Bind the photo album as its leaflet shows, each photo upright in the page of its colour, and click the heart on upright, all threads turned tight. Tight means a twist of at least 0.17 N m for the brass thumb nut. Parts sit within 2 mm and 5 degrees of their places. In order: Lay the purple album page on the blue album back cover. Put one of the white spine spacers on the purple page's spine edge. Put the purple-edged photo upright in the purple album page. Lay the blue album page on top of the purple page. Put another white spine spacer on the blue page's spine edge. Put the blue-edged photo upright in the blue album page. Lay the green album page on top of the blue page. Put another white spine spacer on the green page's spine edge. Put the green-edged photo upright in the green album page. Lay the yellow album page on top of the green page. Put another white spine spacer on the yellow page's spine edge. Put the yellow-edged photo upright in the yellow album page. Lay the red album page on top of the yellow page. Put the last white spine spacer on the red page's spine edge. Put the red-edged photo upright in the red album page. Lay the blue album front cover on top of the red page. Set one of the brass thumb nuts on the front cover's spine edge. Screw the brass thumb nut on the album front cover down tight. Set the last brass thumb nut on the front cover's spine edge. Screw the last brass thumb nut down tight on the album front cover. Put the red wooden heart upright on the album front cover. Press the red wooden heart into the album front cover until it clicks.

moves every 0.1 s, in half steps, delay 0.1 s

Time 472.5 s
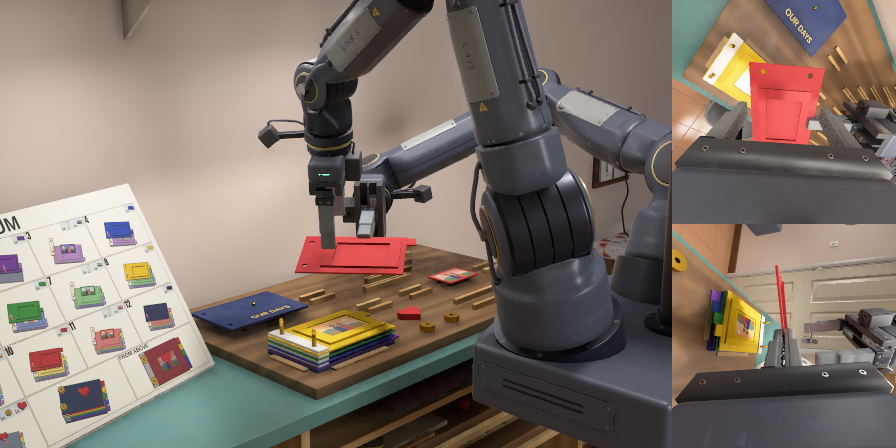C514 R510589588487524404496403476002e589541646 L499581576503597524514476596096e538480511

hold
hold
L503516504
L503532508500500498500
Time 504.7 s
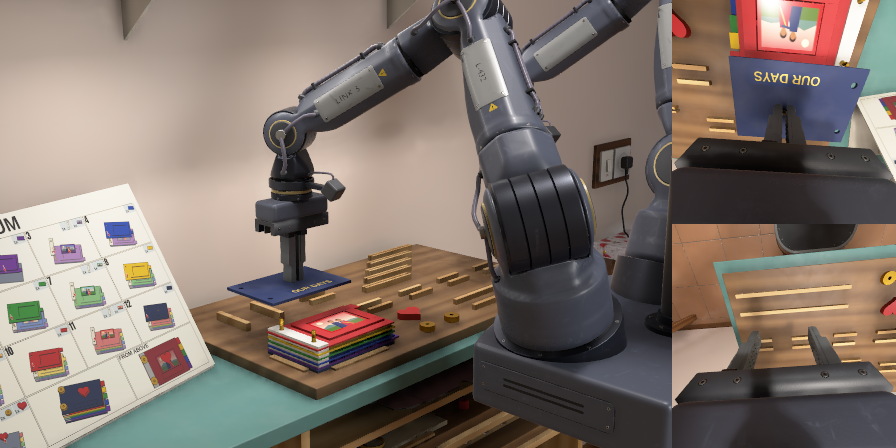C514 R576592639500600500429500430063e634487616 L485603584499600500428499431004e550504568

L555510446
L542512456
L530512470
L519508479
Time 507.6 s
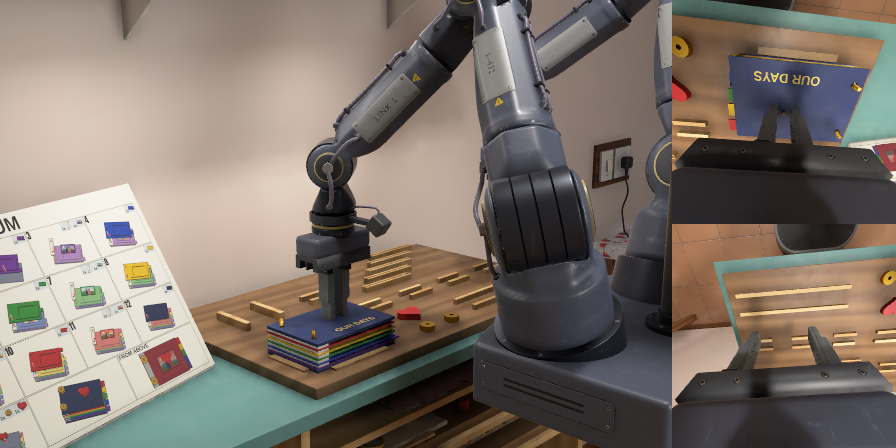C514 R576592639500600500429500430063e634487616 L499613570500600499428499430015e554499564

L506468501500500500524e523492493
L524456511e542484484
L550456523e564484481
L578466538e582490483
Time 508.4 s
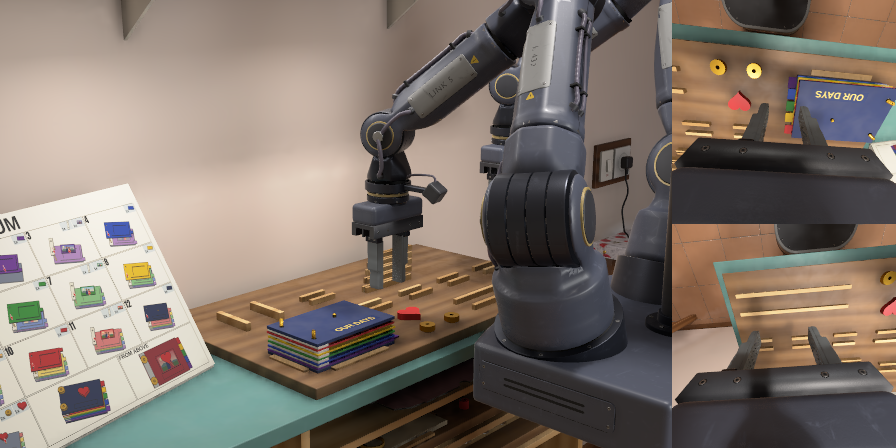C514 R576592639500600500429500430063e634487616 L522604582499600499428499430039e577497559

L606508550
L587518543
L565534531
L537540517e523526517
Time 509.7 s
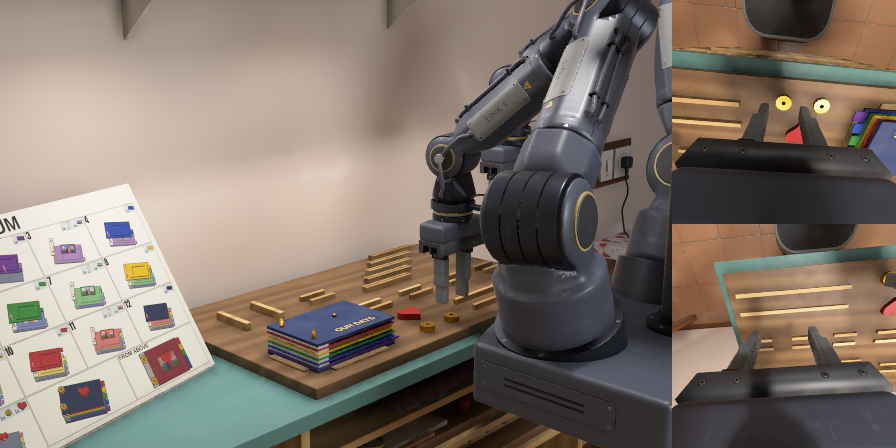C514 R576592639500600500429500430063e634487616 L546616594500600500428500431039e595505560

L500534500
L500528498
L501520496
L499512496
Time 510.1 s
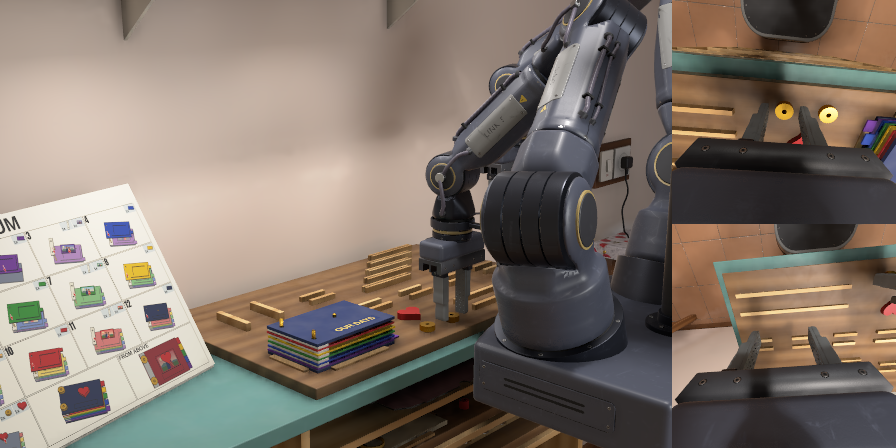C514 R576592639500600500429500430063e634487616 L546623594500600500428500431039e593508564

L500506498500500500460
L500502498
hold
hold
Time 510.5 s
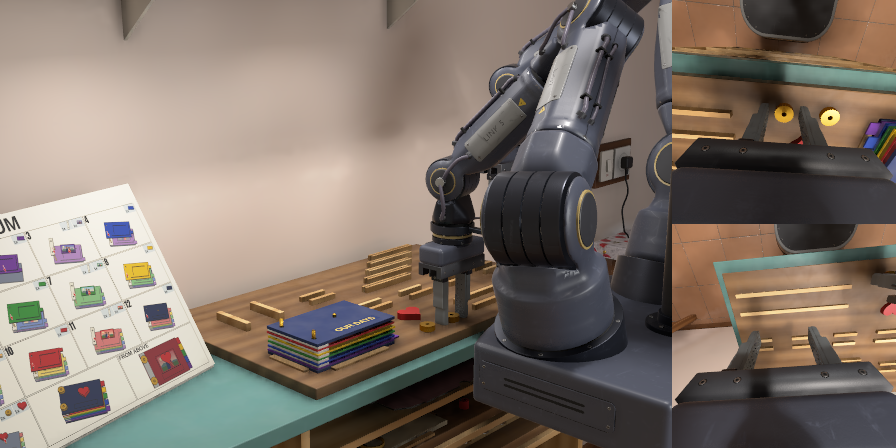C514 R576592639500600500429500430063e634487616 L546624594500600500428500431038e592509565

hold
hold
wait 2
L500478498
L500454498500498500500
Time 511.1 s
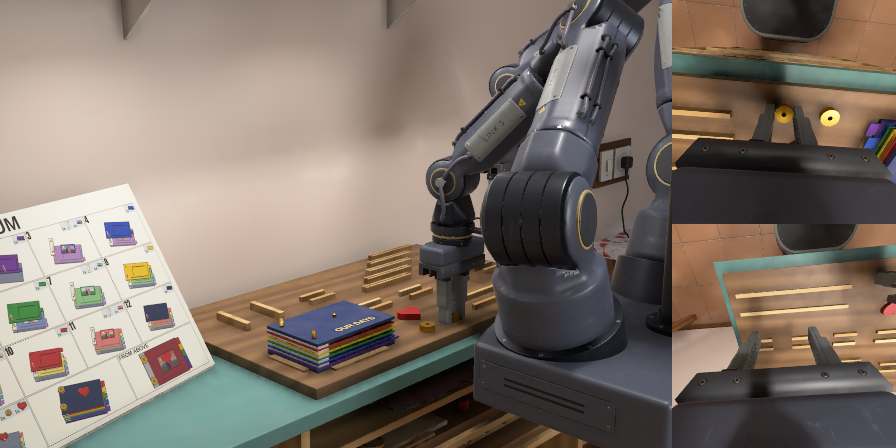C514 R576592639500600500429500430063e634487616 L546624594500600500428500431024e592509565

L495430495500488500500e519474463
L484416488500474500500e521474459
L454422472500452500500e502478473
L423446456500436500500e480486499
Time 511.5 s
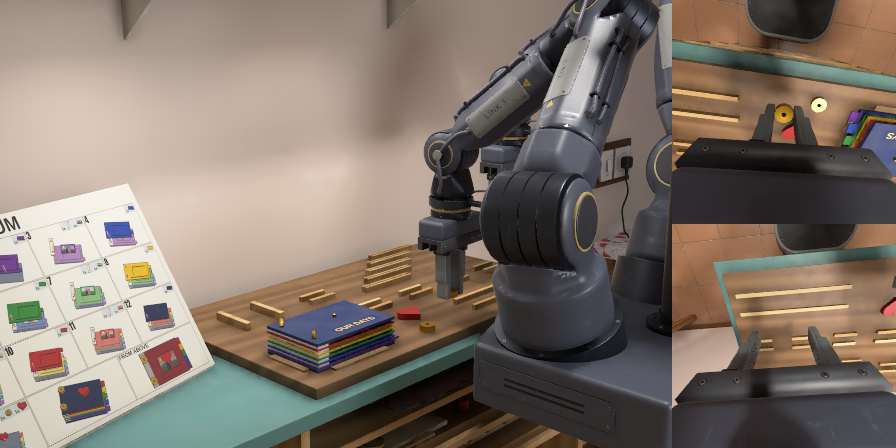C514 R576592639500600500429500430063e634487616 L545611593500600500434500425024e595504558

L408472448500428500500e463498523
L408492448500426500500e454508535
L408500448500426500500e449514541
L412502450500428500500
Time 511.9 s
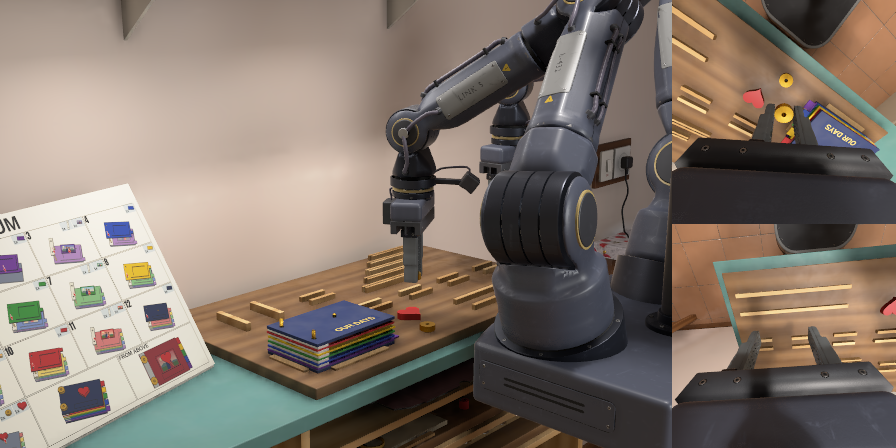C514 R576592639500600500429500430063e634487616 L527604584500600500478500402024e589503561

L413500452498428502500
L412500450498426502500
L415500451500428500500e430524536
L410500450500428500500e424528535
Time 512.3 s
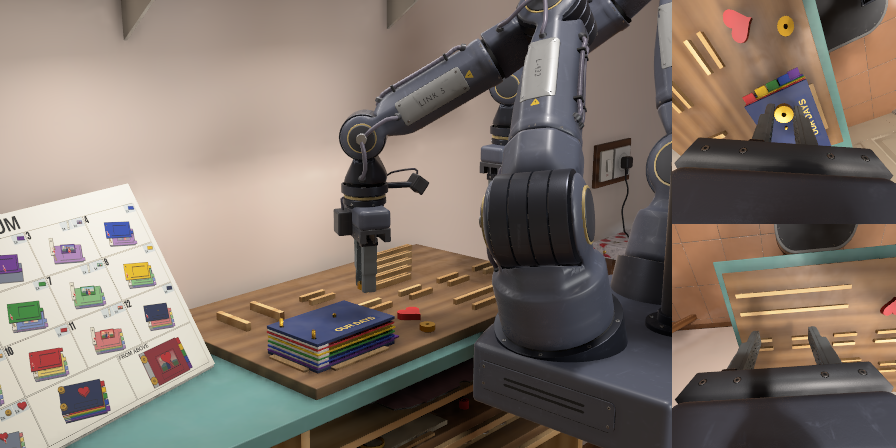C514 R576592639500600500429500430063e634487616 L509604575500600500531500405024e576506569

L408502448500430500500e415528530
L408504448500432502500e411528524
L417510453500442502500e416528518
L432514461500456502500e429528512
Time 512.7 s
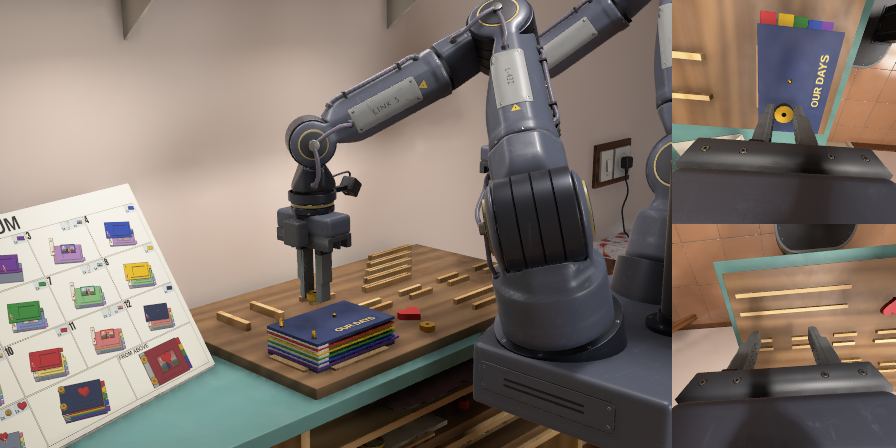C514 R576592639500600500429500430063e634487616 L489605564500600500574500432024e558512575

L454514472500470500500
L469512480500480500500
L485506492500490502500
hold
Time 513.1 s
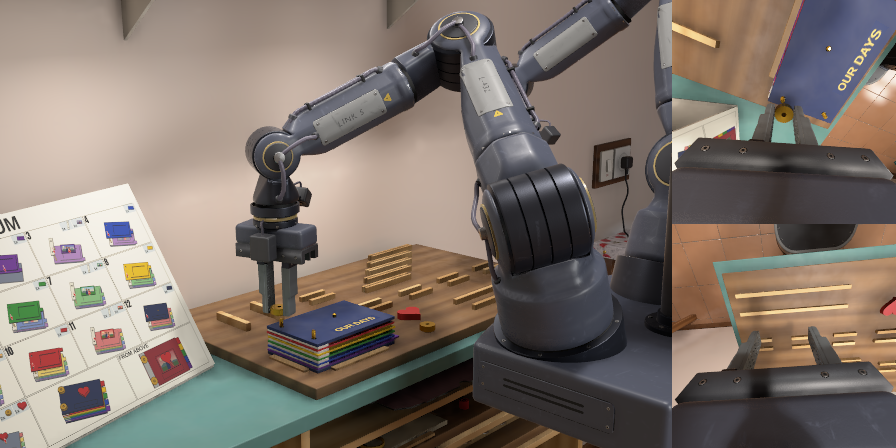C514 R576592639500600500429500430063e634487616 L478608558501600500588499453024e546516577

hold
hold
L502500498
L504500501
L505502503
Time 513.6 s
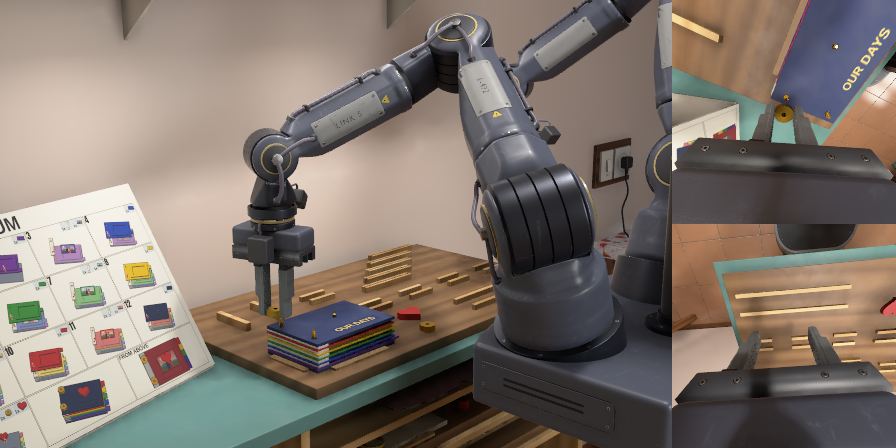C514 R576592639500600500429500430063e634487616 L478608558500600500589500454024e546517577

L507502507
L507502507
L507502507
L505502505
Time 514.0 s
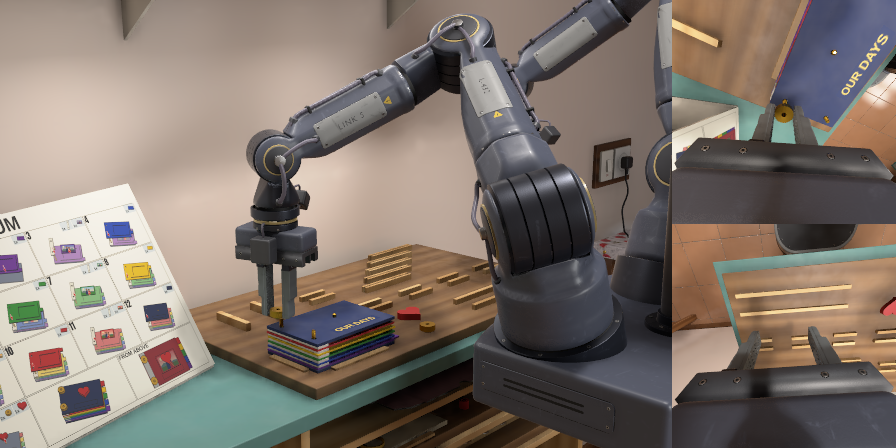C514 R576592639500600500429500430063e634487616 L479609560500600500589500454024e547517578

L503504504
L502506502
L502508498
L502510498
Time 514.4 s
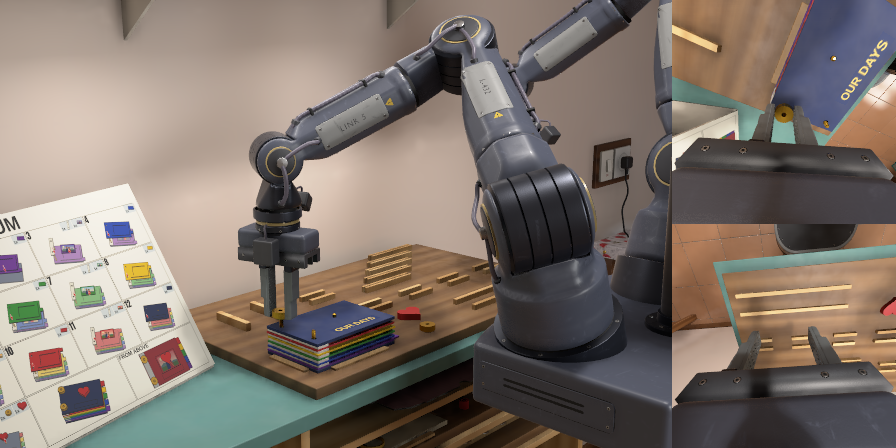C514 R576592639500600500429500430063e634487616 L479610561500600500589500454024e548518578

L500510498
L500508498
hold
hold
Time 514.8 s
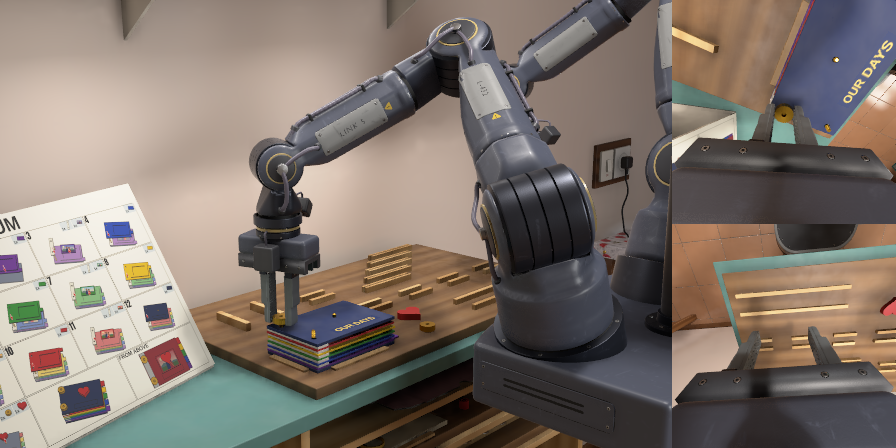C514 R576592639500600500429500430063e634487616 L479612561500600500589500454024e547518578

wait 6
L502498498500550500500
L502500498500598500500e487468476
L502500498500622500500
L502498498500620500500e481462468
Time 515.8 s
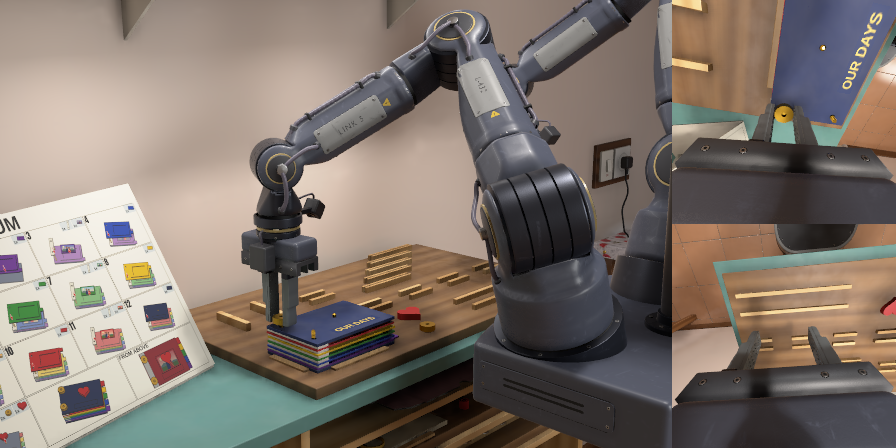C514 R576592639500600500429500430063e634487616 L479612561500600500568500427024e546515576

L502500498500622500500
L502500498500624500500e477464463
L502500498500622500500
L502500498500620500500e474468459
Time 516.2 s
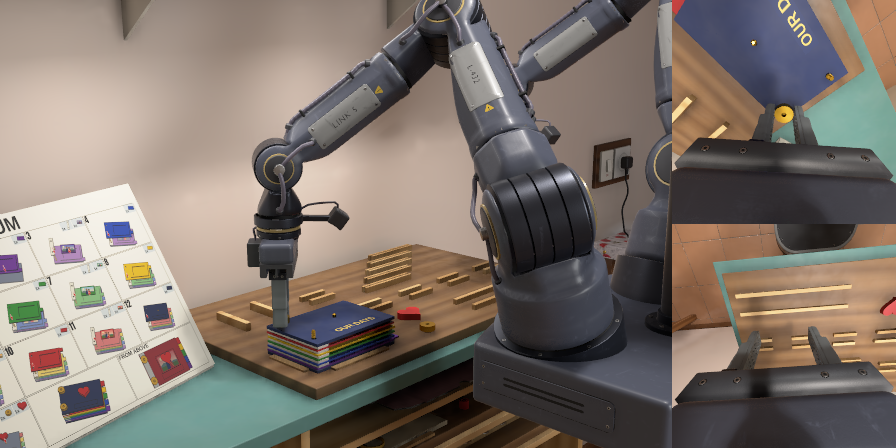C514 R576592639500600500429500430063e634487616 L479612561499600500487500401024e542506568

L502498500500624500500
L502498500500622500500e472472455
L502498500500622500500
L502498498500622500500
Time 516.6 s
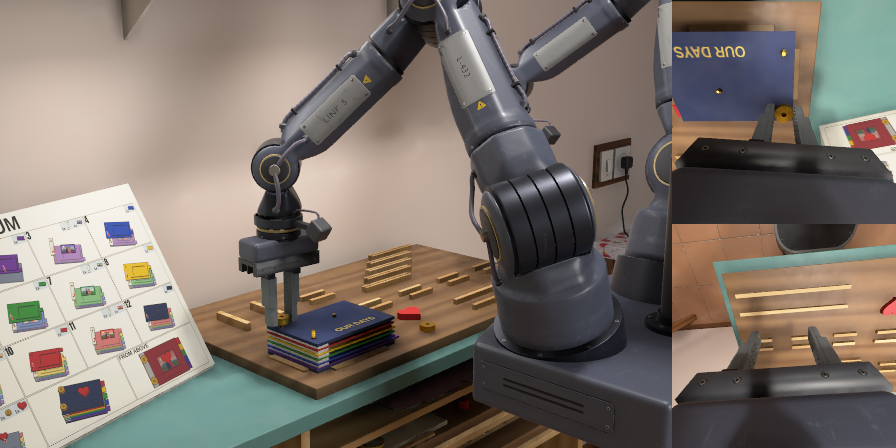C514 R576592639500600500429500430063e634487616 L479612561500600500416500446024e536499559

L502498498500620500500e470482456
L502498498500620500500
L502498500500622500500
L502498500500614500500e472490457
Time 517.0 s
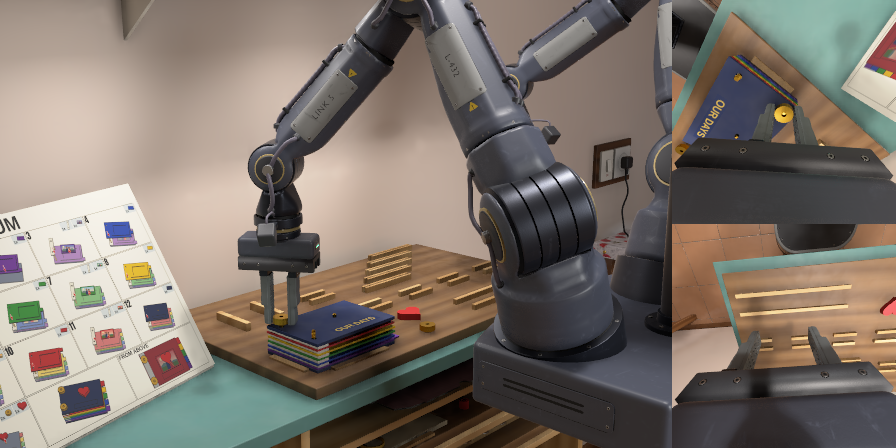C514 R576592639500600500429500430063e634487616 L479612561500600500405500531024e530494549

L502498500500574500500
L502498500500528500500
hold
hold
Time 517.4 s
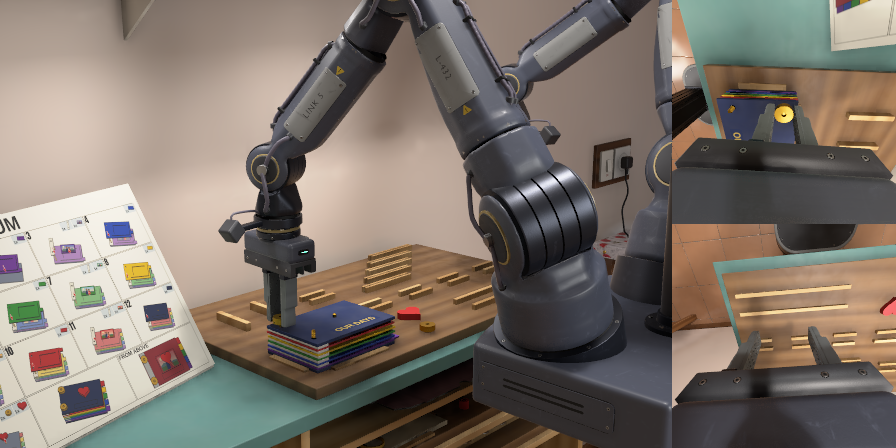C514 R576592639500600500429500430063e634487616 L479612561500600500435500576024e526493543

L502498498500492500510
L502498498500452500507
L502498498500408500500e521510537
L502498498500386500500
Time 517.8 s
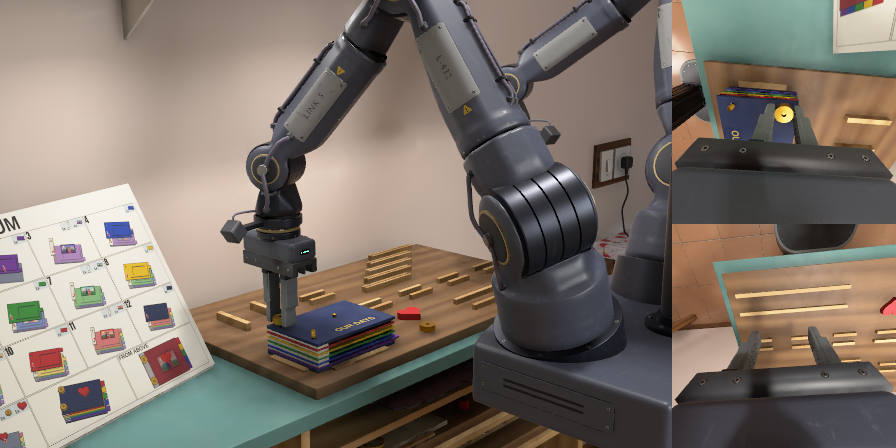C514 R576592639500600500429500430063e634487616 L479612561500600500425500567025e527493544

L502500498500380500500e529520552
L502500498500382500500
L500500498500378500500e529526552
L500498498500380500500
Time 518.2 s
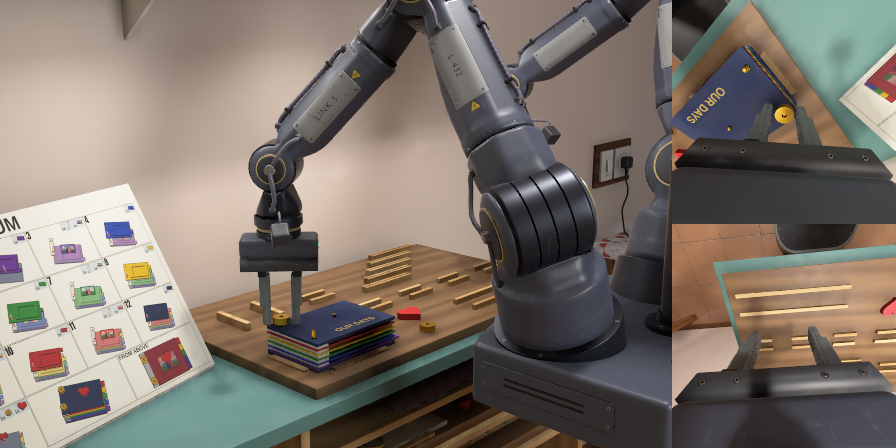C514 R576592639500600500429500430063e634487616 L479612561500600500401500489031e533497554

L500498498500378500500e527532551
L502500498500382500500
L502500498500380500500e525538547
L500500498502382500500
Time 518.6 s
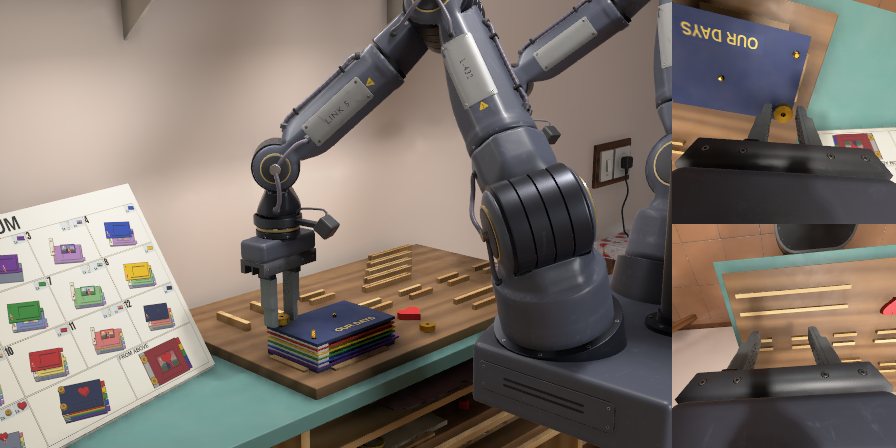C514 R576592639500600500429500430063e634487616 L479612561500600500445500417031e539503564

L500500498502380500500e522540541
L500500498500380500500
L502498500500382500500e519542538
L500498498500382500500
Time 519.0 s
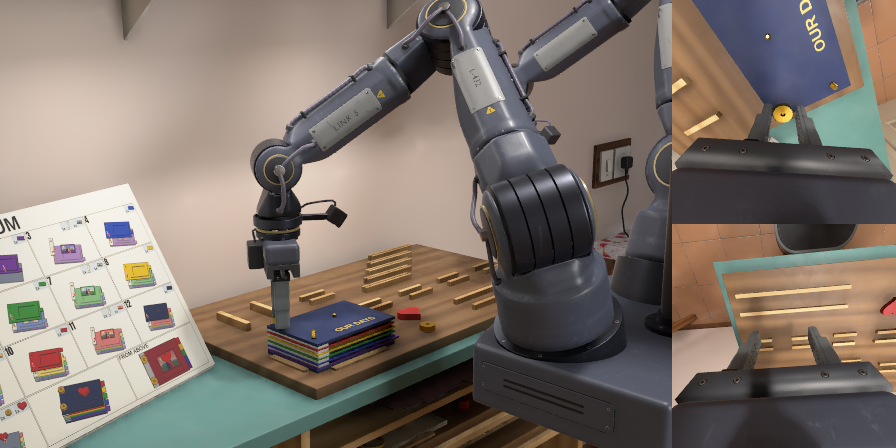C514 R576592639500600500429500430063e634487616 L479612561500600500527500404031e544511572

L501500496500380500500e514542530
L500500498500380500500
L502500498500382500500e512540527
L500498498502380500500
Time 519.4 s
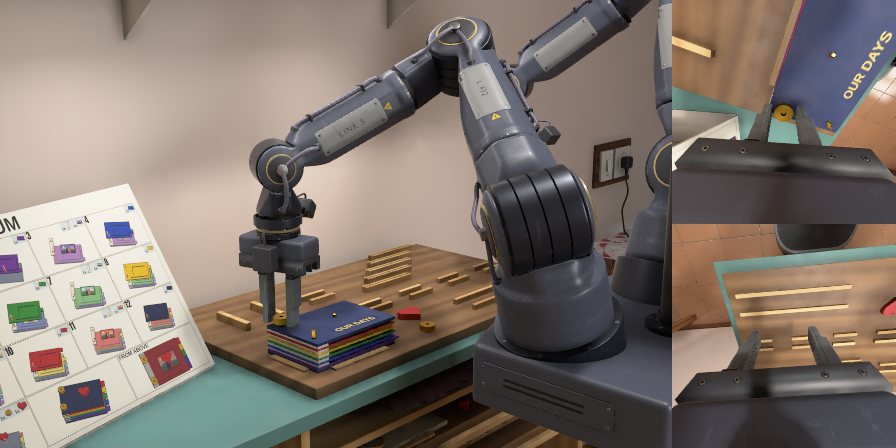C514 R576592639500600500429500430063e634487616 L479612561500600500591500458031e547519579

L500500498502382500500e507538521
L500500498500382500500
L502500498500396500469e508534517
L502498498500478500500
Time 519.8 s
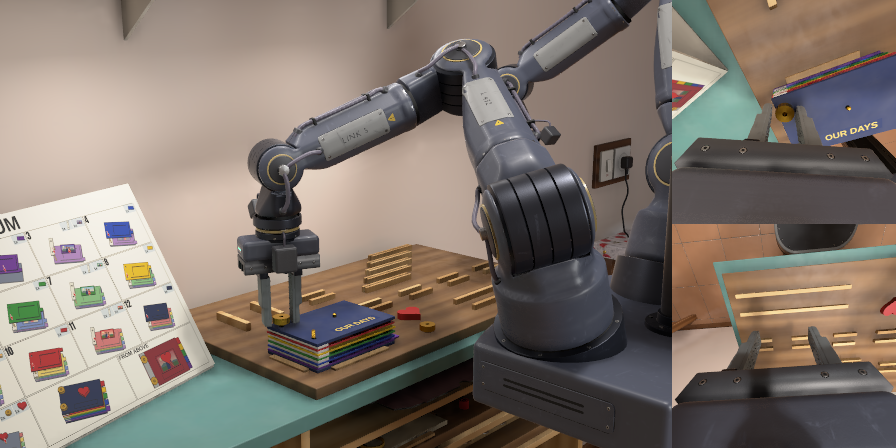C514 R576592639500600500429500430063e634487616 L479612561500600500591500542031e549527583

L502500498500566500500e495484493
L500498498500616500500
L500498498500624500500e491466481
L500498498500626500500
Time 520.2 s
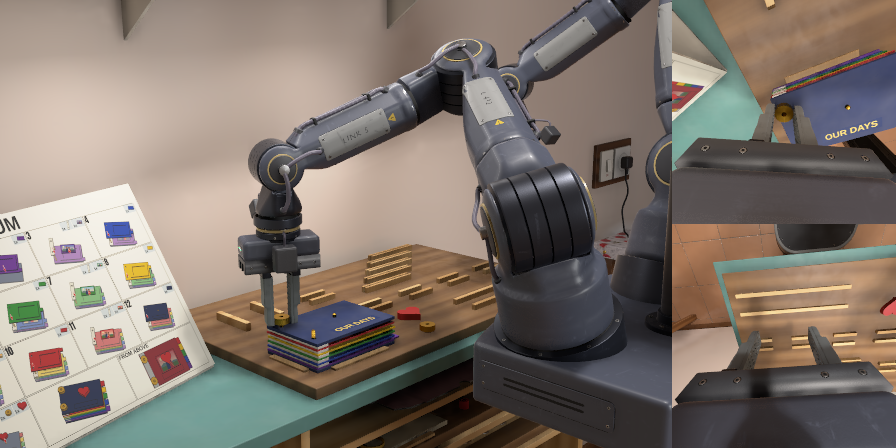C514 R576592639500600500429500430063e634487616 L479612561500600500598500519024e549524582

L502498498500624502500e489464477
L502500498500626500500
L502500498500626500500e484462472
L502498500500624500500
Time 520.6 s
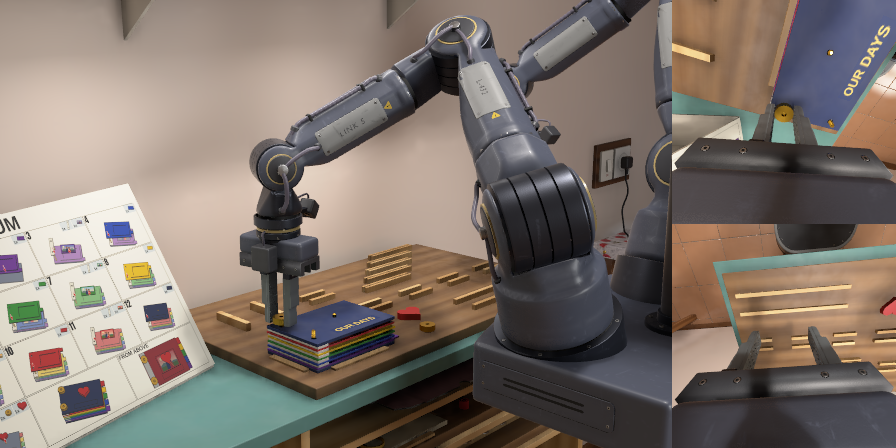C514 R576592639500600500429500430063e634487616 L479612561500600500576500435023e546516577

L502498498500622500500e481462466
L502498498502624500500
L502498498500626500500e474462459
L502498498500622500500
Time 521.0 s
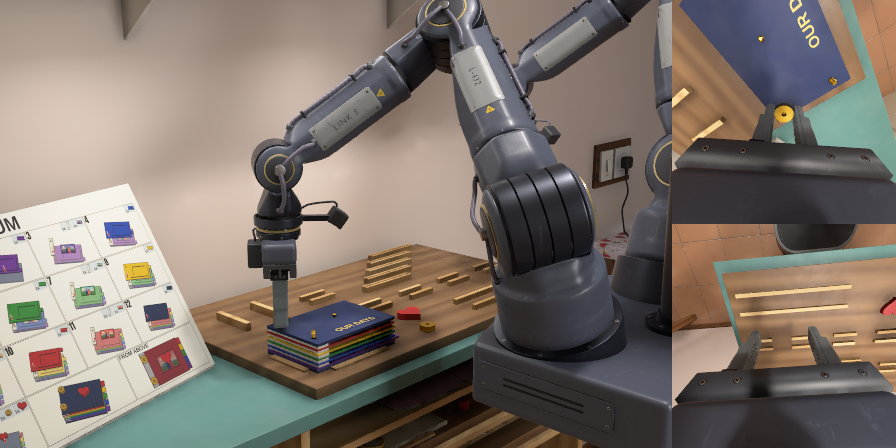C514 R576592639500600500429500430063e634487616 L479612561499600500496500400023e542508570

L502498500500624500500e474468457
L502498498500622500500
L502498498500626500500e471472453
L502498498500626500500
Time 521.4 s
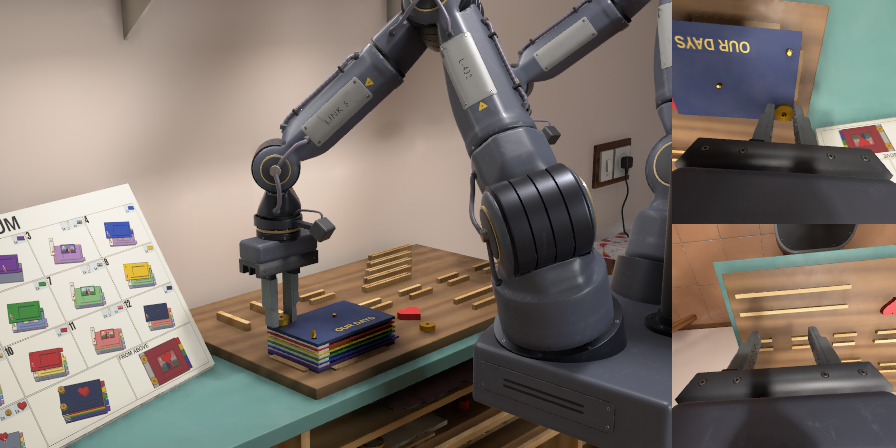C514 R576592639500600500429500430063e634487616 L479612561500600500420500440023e537500560

L502498498500624500500
L502498500500626500500e469480454
L502498500500622500500
L502498500500622500500
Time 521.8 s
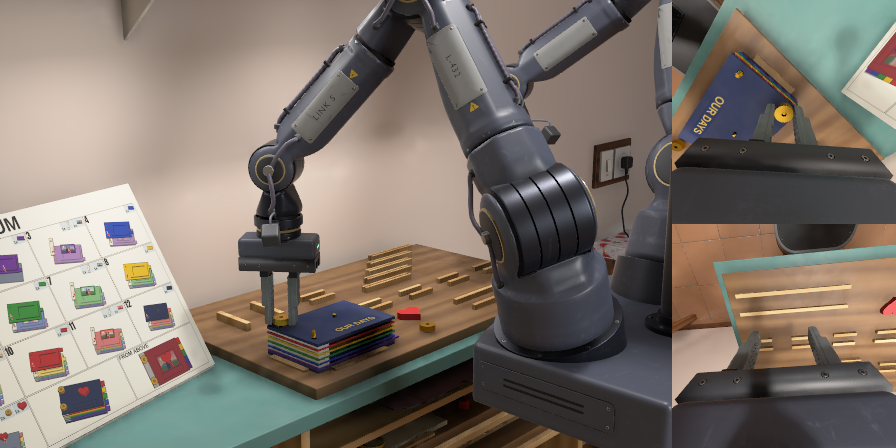C514 R576592639500600500429500430063e634487616 L479612561500600500403500526023e531495550

L500498500500624500500e469490454
L500498500502626500500
L500498500502614500500e474496461
L500498498500572500500
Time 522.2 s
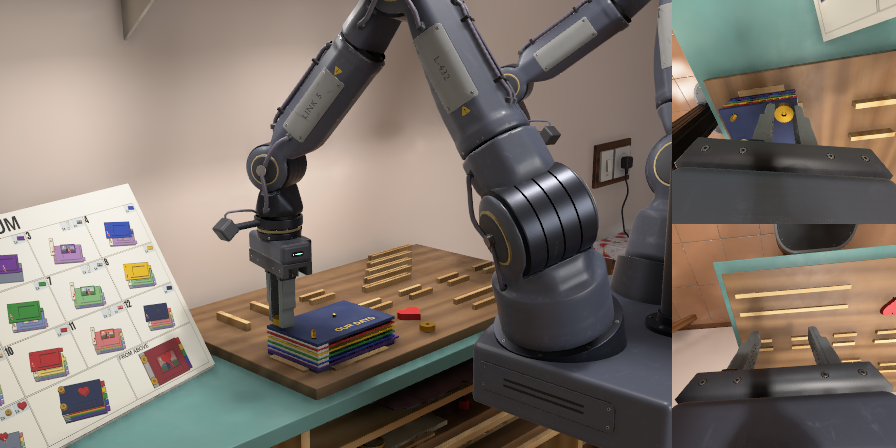C514 R576592639500600500429500430063e634487616 L479612561500600500460500592023e524493540

L502498500500528500500
hold
L502498498
L502498498500490500510
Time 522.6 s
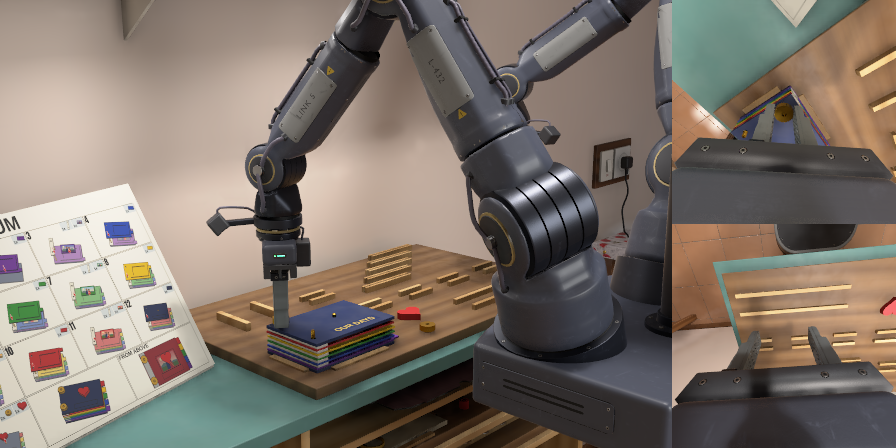C514 R576592639500600500429500430063e634487616 L479612561500600500492500600023e523492538

L502498498500450500507
L502498498500406500500
L502498498500382500500e526508545
L502498498500380500500
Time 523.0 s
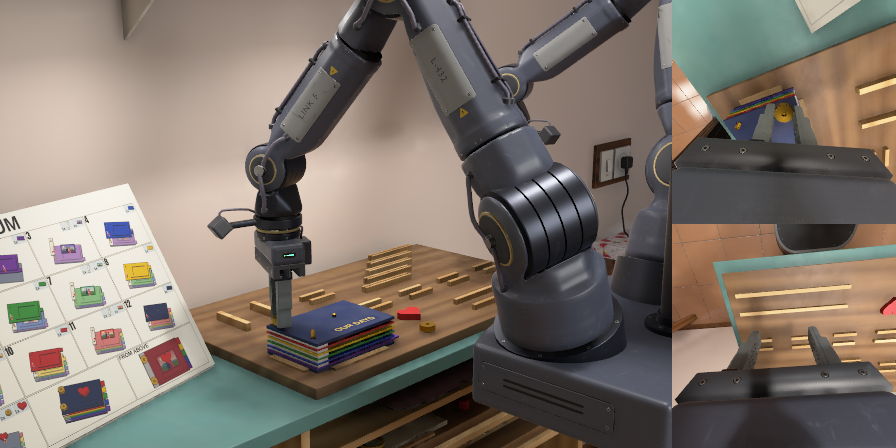C514 R576592639500600500429500430063e634487616 L479612561500600500458500591027e524493540

L502500500500378500500e529514552
L502500498500380500500
L500500498500378500500e529522552
L502498498500380500500
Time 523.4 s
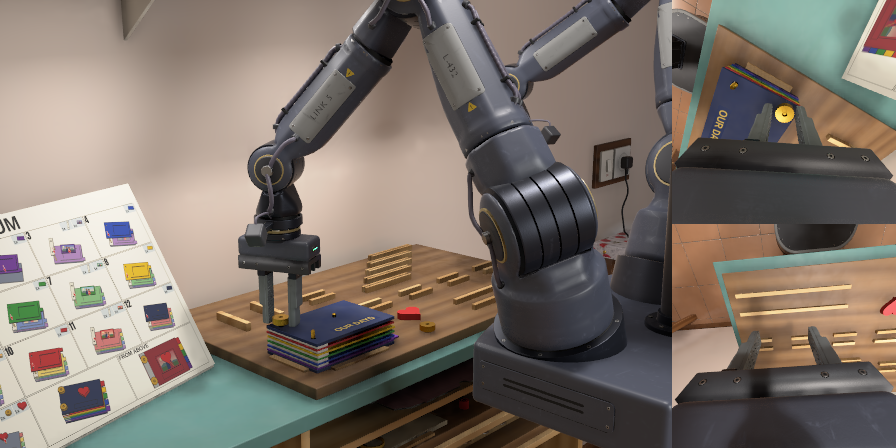C514 R576592639500600500429500430063e634487616 L479612561500600500404500527030e531495550

L500498500500380500500e529528550
L502500498500380500500
L502500498500378500500e525534551
L502500498502378500500
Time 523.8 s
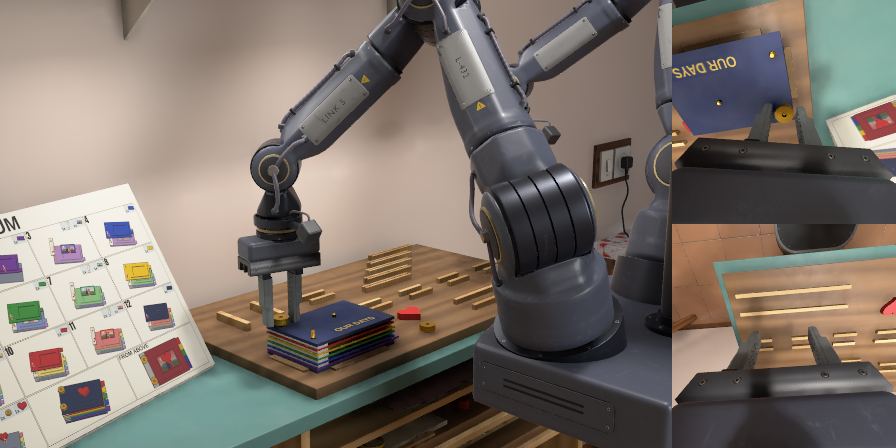C514 R576592639500600500429500430063e634487616 L479612561499600500417499444030e537500560

L500500498502380500500e522538545
L500500498500380500500
L500498498500382500500e522544541
L502498498500380500500
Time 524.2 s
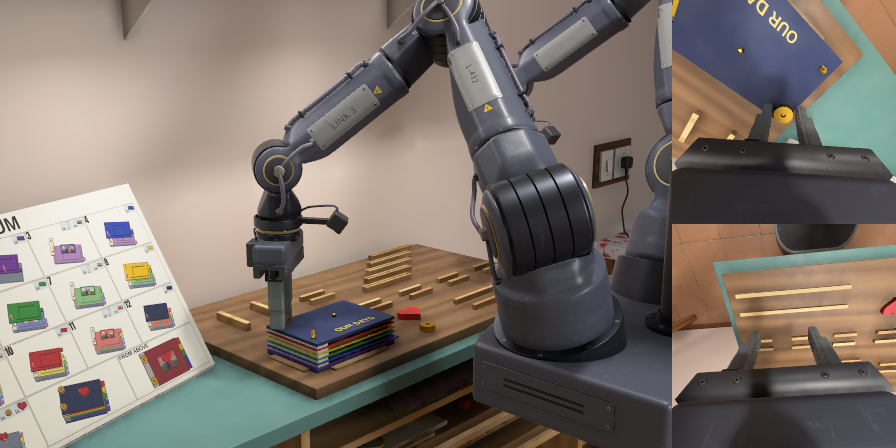C514 R576592639500600500429500430063e634487616 L479612561499600500490500400030e542508570

L502500498502376500500e515542534
L500500498502380500500
L500500498502378500500e512542531
L502498498500378500500
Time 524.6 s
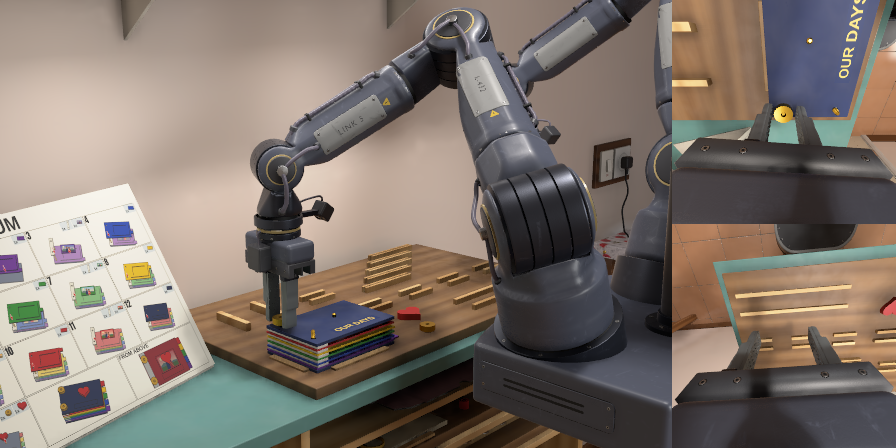C514 R576592639500600500429500430063e634487616 L479612561499600500570500429030e546516577

L502498498500378498500e509542525
L502500498502380500500
L500500498500380500500e507538519
L500498498500396500469
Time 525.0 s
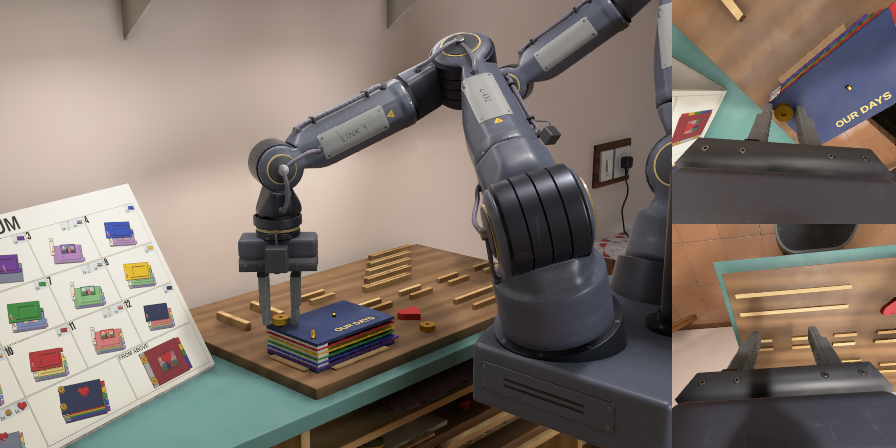C514 R576592639500600500429500430063e634487616 L479612561500600500600500509030e549524582

L500500498500478500500e499510504
L502500498500566500500
L502500498500616500500e492468483
L502498498500624500500
